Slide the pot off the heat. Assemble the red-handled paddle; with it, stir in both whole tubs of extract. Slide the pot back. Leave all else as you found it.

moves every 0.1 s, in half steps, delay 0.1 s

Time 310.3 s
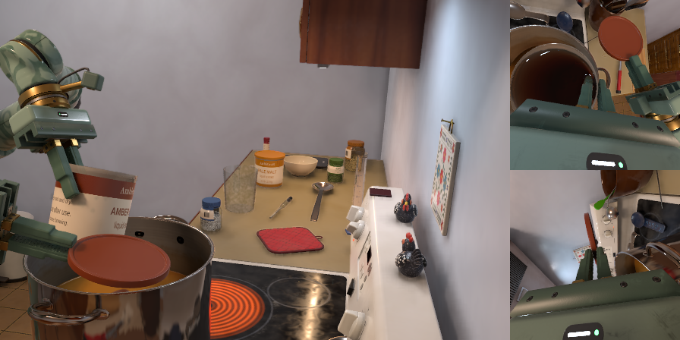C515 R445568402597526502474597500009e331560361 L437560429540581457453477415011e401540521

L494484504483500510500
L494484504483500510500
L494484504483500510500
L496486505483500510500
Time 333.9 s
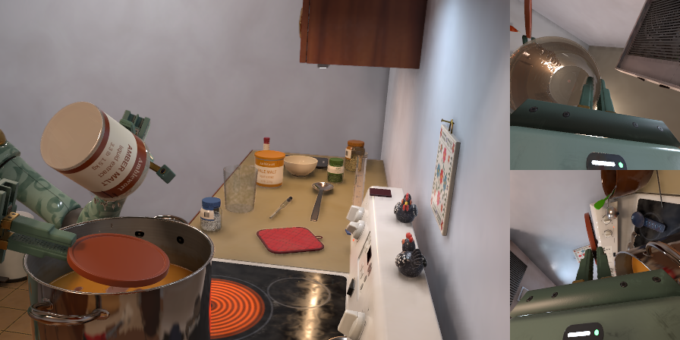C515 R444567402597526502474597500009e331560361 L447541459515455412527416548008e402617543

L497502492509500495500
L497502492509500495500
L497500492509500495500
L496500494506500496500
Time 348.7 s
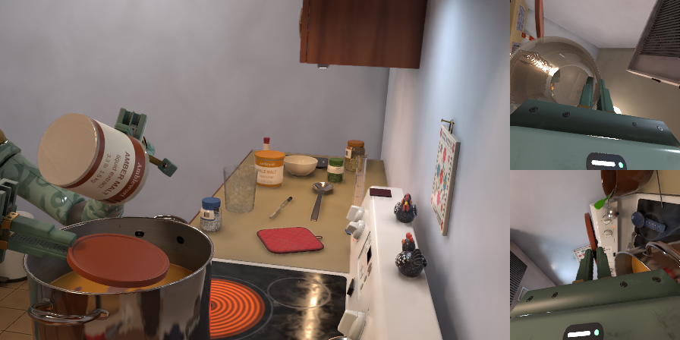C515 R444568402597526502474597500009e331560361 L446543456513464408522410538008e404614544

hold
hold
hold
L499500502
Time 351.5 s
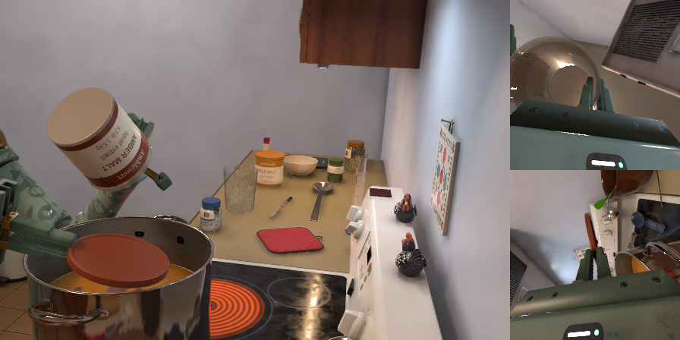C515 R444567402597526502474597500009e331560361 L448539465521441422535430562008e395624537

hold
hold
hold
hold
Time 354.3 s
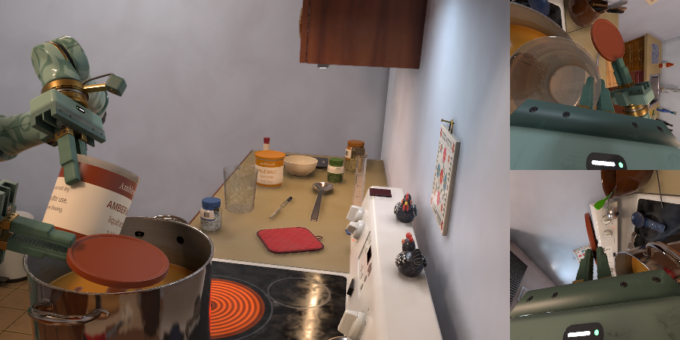C515 R444568402597526502474597500009e331559361 L436557435531574441457456421008e409546534

L510500592525498487500e504478567
L513500601524496491500e502482575
L513494610522498490500e499478587
L511498616522498490500e496484594
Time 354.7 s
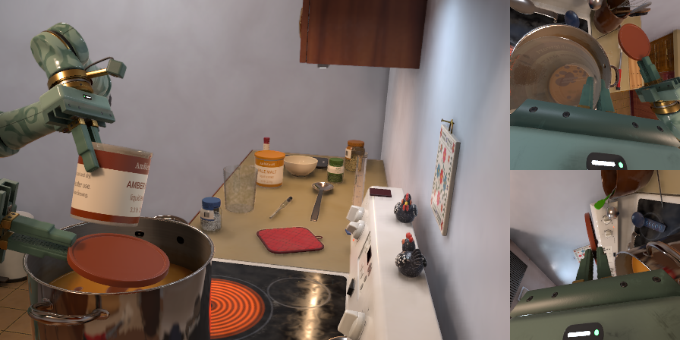C515 R444568402596526502474597500009e331560361 L439557456540580456455475414008e409541549

L512496618522498490500e491482592
L511498616521498492500e486484588
L513496612519496491500e482488586
L511496601518496493500e481494579
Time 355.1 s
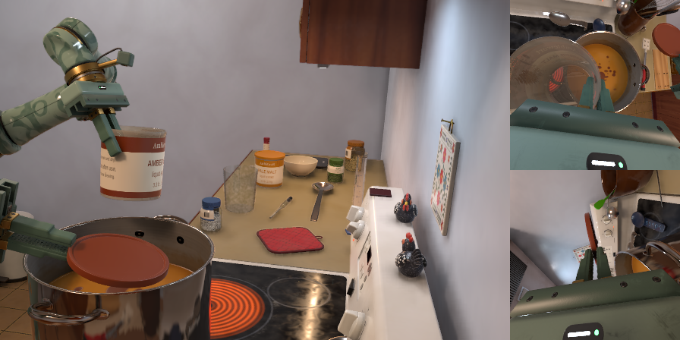C515 R444567402597526502474597500009e331560361 L442556481547582469455492411008e406537568

L507498575513498495500e484496556
L504498547511500496500e488498538
L502500520e494500519
Le496500509
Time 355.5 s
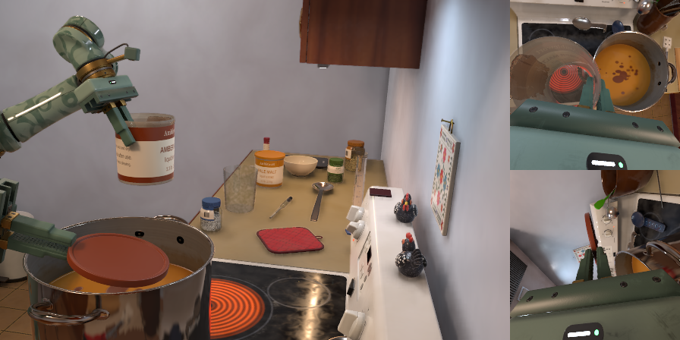C515 R444567402597526502474597500009e331560361 L444556496551583477456502410008e404536576

Le498500506
Le498500506
Le498500506
Le498500506
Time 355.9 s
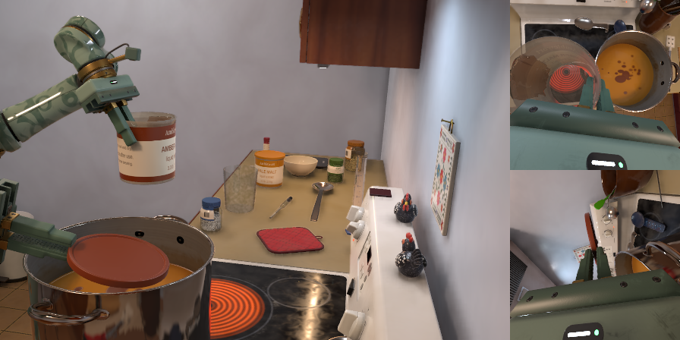C515 R444567402597526502474597500009e331560361 L444556496551583477456502410008e404536576

L497492501505500498500
hold
hold
hold
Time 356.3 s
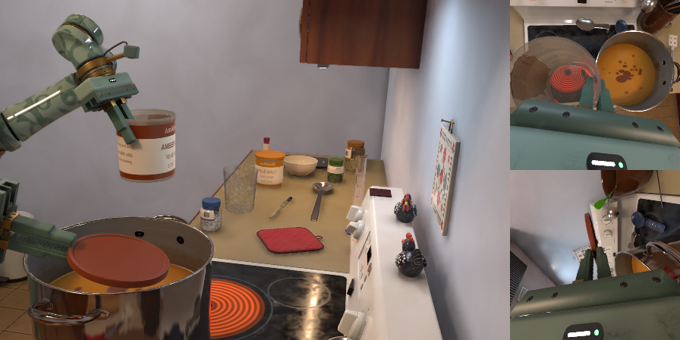C515 R444567402597526502474597500009e331560361 L443555496552583479456505410008e404535575

L499498502
hold
hold
hold
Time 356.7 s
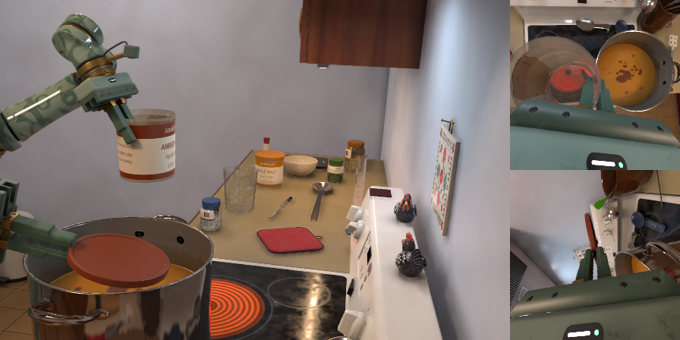C515 R444567402597526502474597500009e331560361 L444555496552583479456505410008e403535575

hold
hold
hold
hold
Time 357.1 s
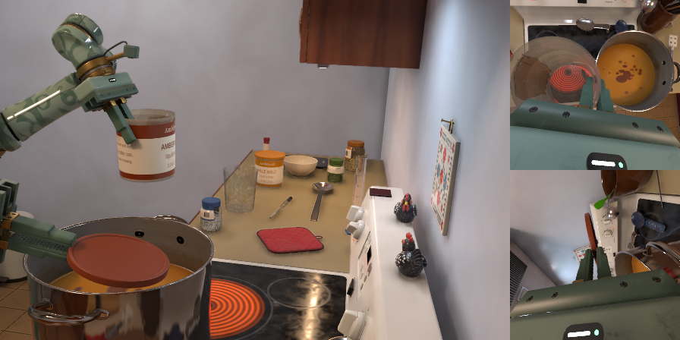C515 R444567402597526502474597500009e331560361 L444555496552583479456505410008e403535575

hold
hold
B500504500
B500509499
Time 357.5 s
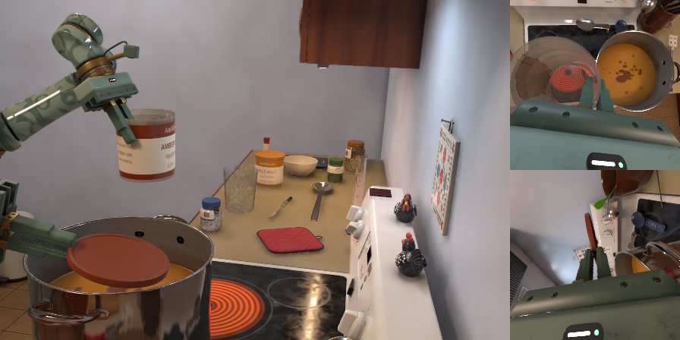C515 R444567402597526502474597500009e332560361 L444555496552583479456505410008e404535576

B501515499
B501521499
B501527499
B502531498
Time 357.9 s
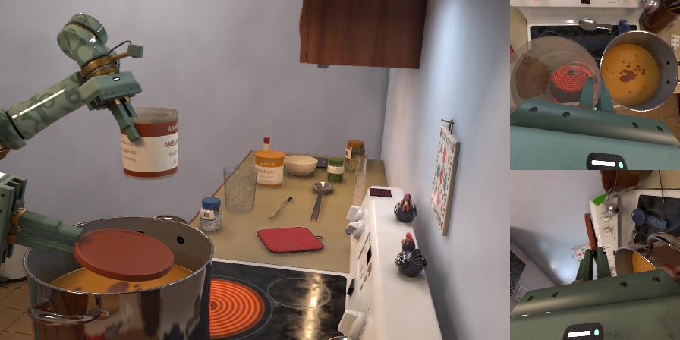C515 R446568409597526501474597500009e333560370 L445555503552583479455505411008e406535584

B502535498
B502540498
B502545498
B502549497
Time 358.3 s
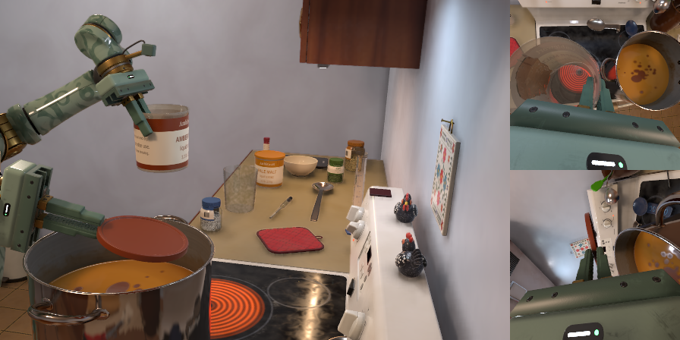C515 R450568427597526501474597501009e337560387 L450555521551583478455505411008e411535601

B502553497
B503555497
B503559496
B503560496
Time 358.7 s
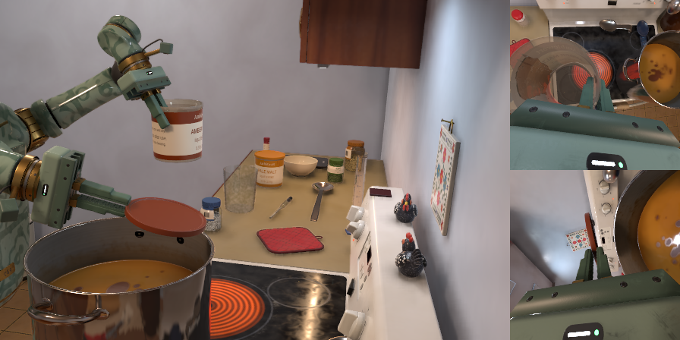C515 R454567447597526500474597501009e341560411 L455555541551583478454505411008e418535623

B503562497
B503564497
B503564496
B503564496
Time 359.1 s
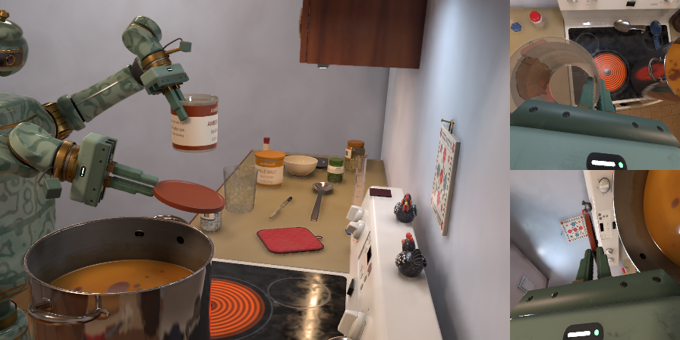C515 R460567472597526499474597501009e347560438 L462555566551583477453505412008e426535650

B503564497
B503563497
B503560496
B503558496
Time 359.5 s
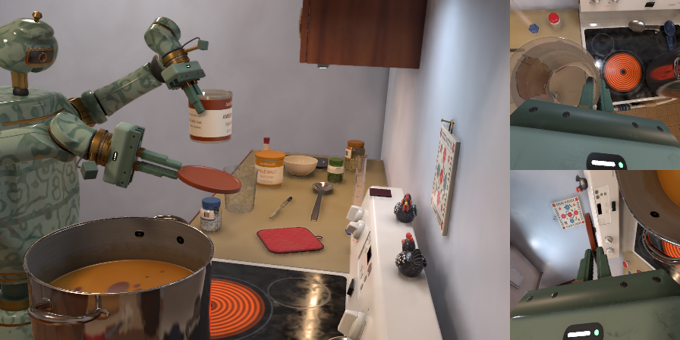C515 R467567499597526498474597501009e353560465 L470555593551583477452505412008e434535676

B503557497
B503554497
B503551497
B502547498
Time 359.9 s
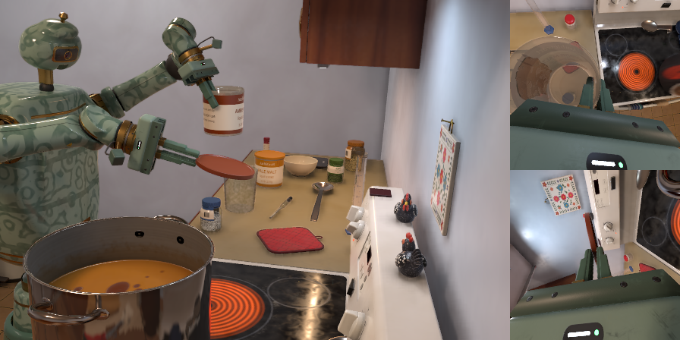C515 R473567521597526497474597501009e359560488 L477555615550583476451505413008e442535698

B502543498
B502538498
B502533498
B501529498
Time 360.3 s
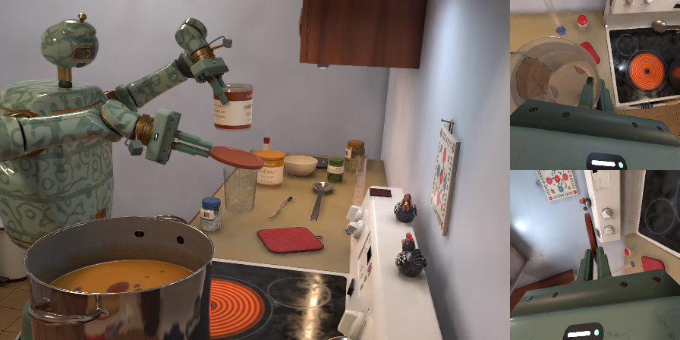C515 R478567538596526496474597502009e363560505 L482555632550583476451505413008e447535714

B501523499
B501519499
B501513499
B500507500
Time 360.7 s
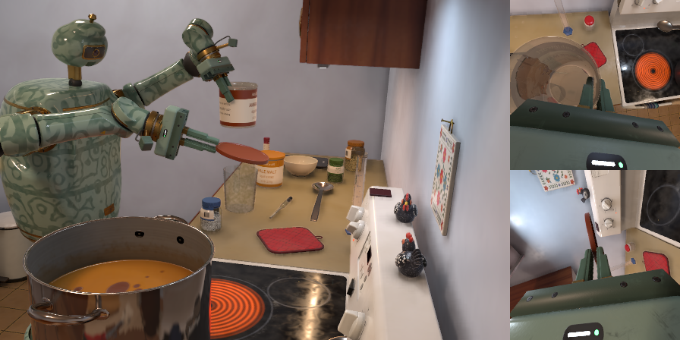C515 R480567547596526496474597502009e365560513 L485555641550583476450505413008e450535722

B500504500
B503509500
B507519500
B510531500
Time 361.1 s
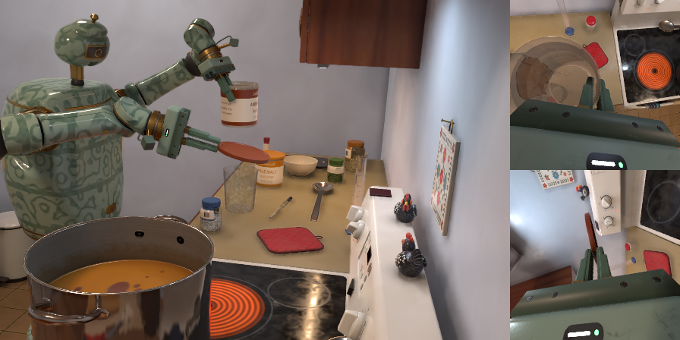C515 R481567549597526496474597502009e367560517 L486554643551583476450505413008e453535726

B513541501
B516548501
B518554500
B520558500
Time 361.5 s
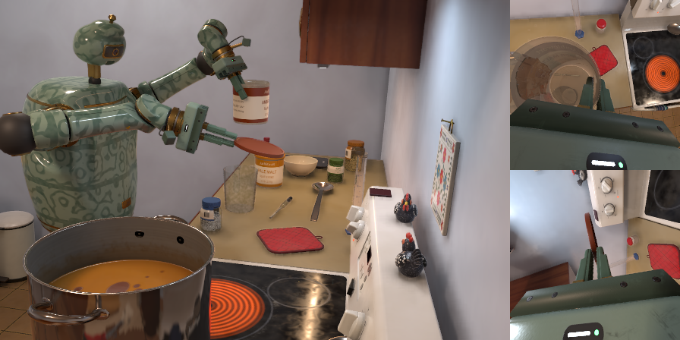C515 R495567570596526496474597502009e380560535 L499555664550583476450505413008e464535745

B520560501
B520560501
B519557500
B518553500
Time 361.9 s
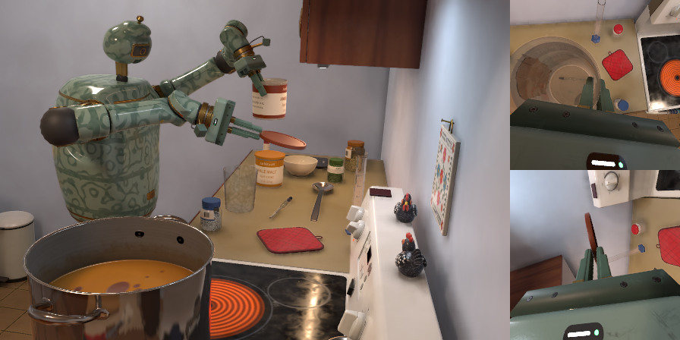C515 R509567592596526496474597502009e395560559 L513555685550583476451505413008e480535769

B516548501
B513540501
B510530500
B506520500
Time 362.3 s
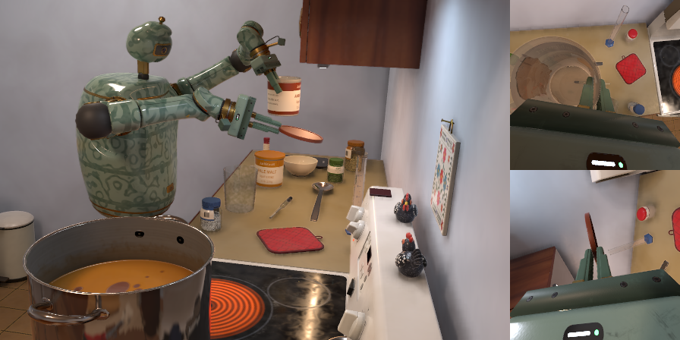C515 R520567610596526496474597501009e406560575 L525555704550583476451504413008e490535785

B503509500
hold
hold
hold
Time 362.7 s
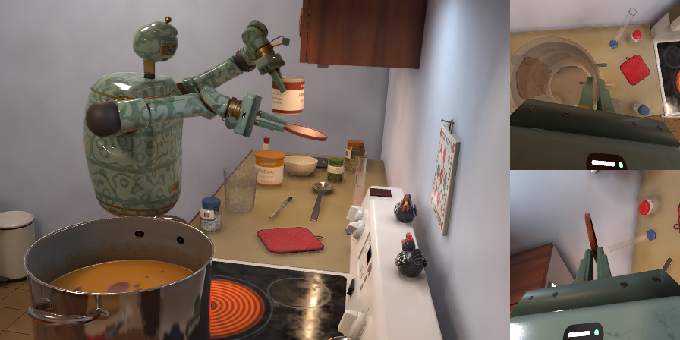C515 R522568612597526496474597502009e407560577 L526555706550583476451505413008e491535787

hold
L498492504505500498500
hold
hold
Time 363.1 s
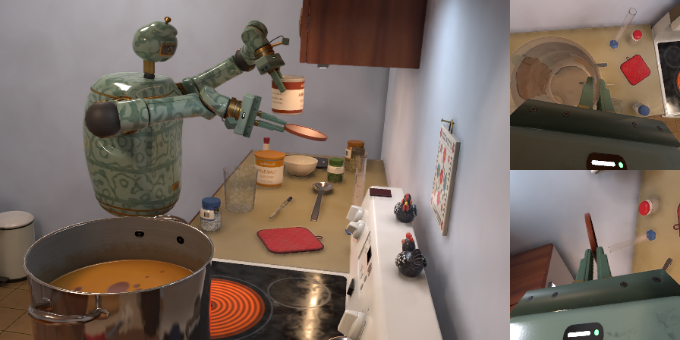C515 R522567612596526496474597502009e407560577 L526554706551583478451507413008e490534786

hold
hold
hold
hold
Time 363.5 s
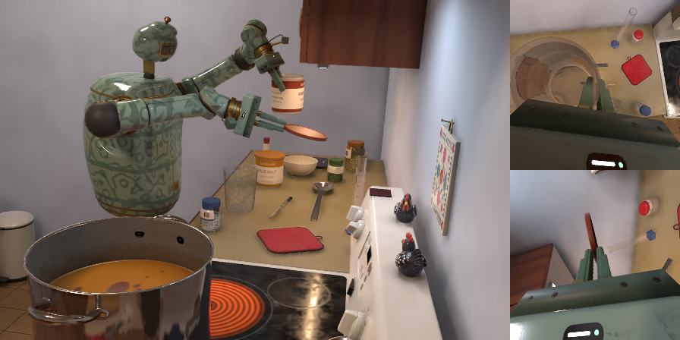C515 R522567612596526496474597502009e407560577 L526554706551583478451507413008e490534786

hold
L497498501
hold
hold
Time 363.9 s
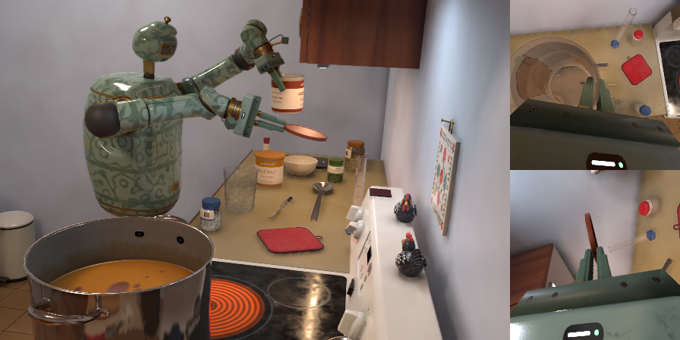C515 R522567612596526496474597502009e407560577 L526554706551583478451507413008e490534786

hold
hold
R500500500 L500500500
R500510500e503522497 L500510500e504514506
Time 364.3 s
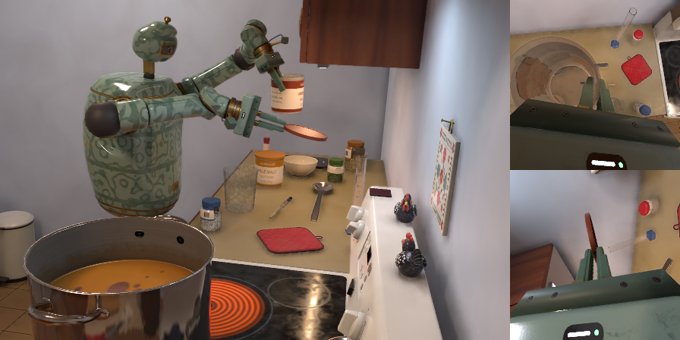C515 R522568612596526496474597502009e407560577 L526554706551583478451507413008e490534786

R500524500e507546494 L502524501e506526507
R503538499e509560495 L503536499e505534509
R503546499500500500500e509566495 L503544499e508538508
R500546500e507560494 L500544500e508538508
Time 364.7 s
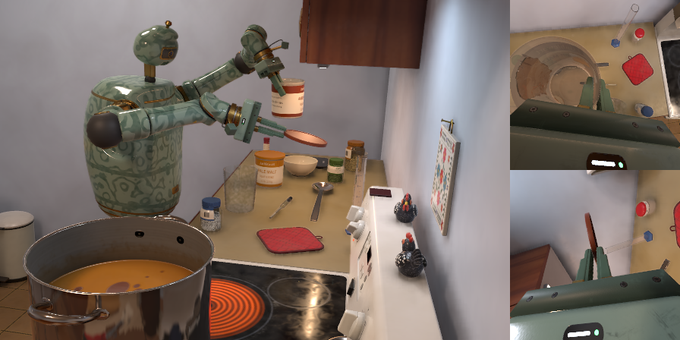C515 R523576612596526496474596502009e409572576 L527562706551583478451507413008e492541787

R497542501500500500500e506556496 L499540502e508538508
R497536501e506552496 L497536501e508538508
R500536500e506550496 L498536499e508536506
R500534500e506546496 L500534500e507534505
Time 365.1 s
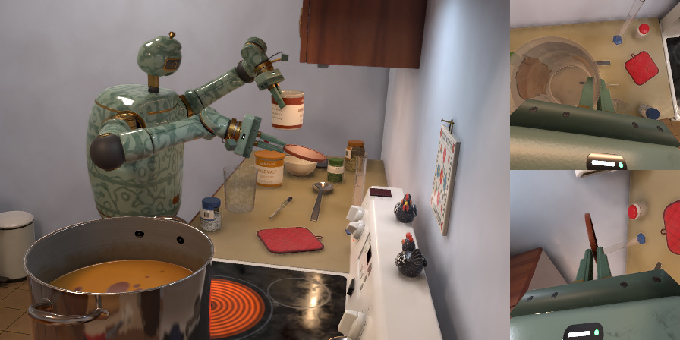C515 R523585612596527496473596502009e410584575 L527571706551583478451507413008e494549787

R500536500e506548496 L500534500e508536506
R500532500e506546496 L498532499e508534506
R499534502e506544496 L498534499e508534506
R497534501e506546496 L497534501e508536506
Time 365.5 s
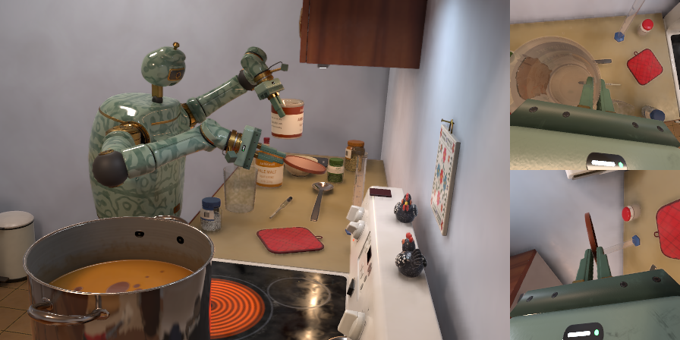C515 R523593612596527496474596502009e411594574 L527579706551583478451507413008e496556787

R497536501e506552496 L497536501e508538506
R499538502e509556495 L497538501e510540507
R497534501e509554495 L497532501e508538506
R496522500e509550495 L496524500e507532505
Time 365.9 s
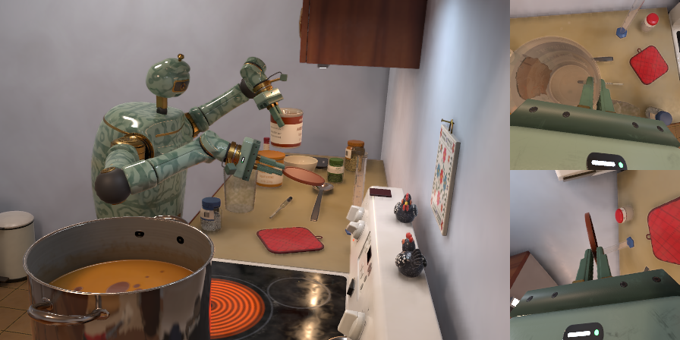C515 R523601612596527496473596502009e413606573 L527587706551583478451507413008e498565788

Re507534499 Le504520506
R497498501 L496498500
hold
hold
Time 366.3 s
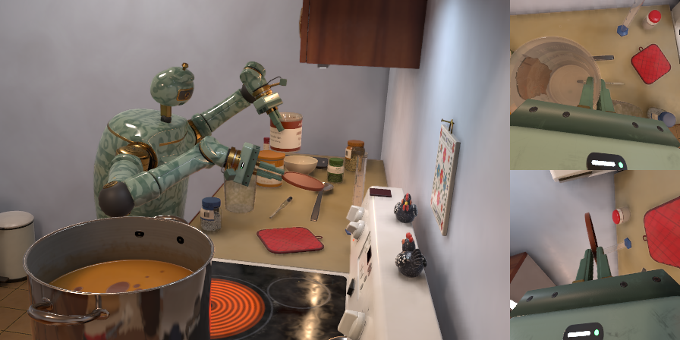C515 R522602612596526496474596502009e414610573 L526588706551583478451507413008e498566787

hold
R500502500
L499500502
hold
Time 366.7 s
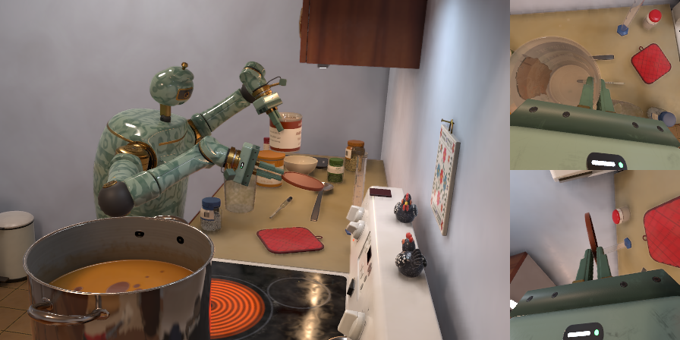C515 R522602612596526496474596502009e414610573 L526589706551583478451507413008e499566787

hold
hold
hold
hold
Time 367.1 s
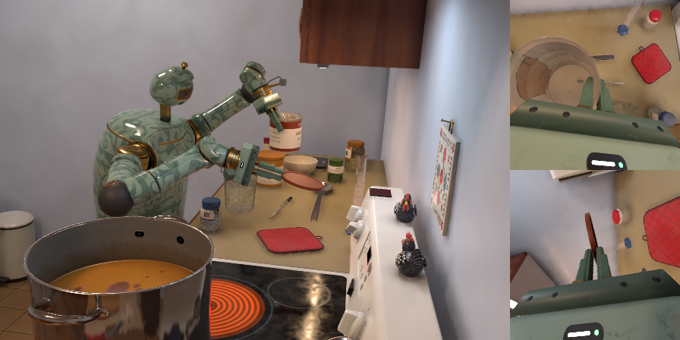C515 R522602612596526496474596502009e414610573 L526589706551583478451507413008e499566787

L511504500
L529512499498500499500
L554522497
L577530494496500500500
